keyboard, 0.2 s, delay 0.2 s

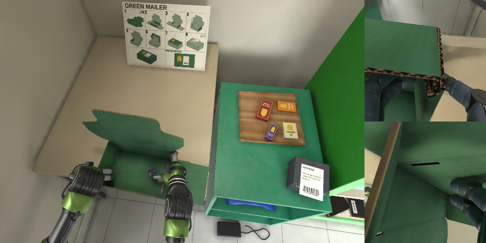R -121 825 287, -56 56 62, -60 25 -76, 77, tips 0 -52 145, 12 42 145, -12 42 146. L -338 826 246, 12 93 34, -98 6 19, 20, tips 0 17 142, 12 -20 145, -12 -20 146. Base. Camera 859, -3 87 49, 100 4 0

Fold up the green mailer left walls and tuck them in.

R> x3 L> a2 x20 thumb 0 -10 -6 index 0 6 -2 middle 0 4 -2
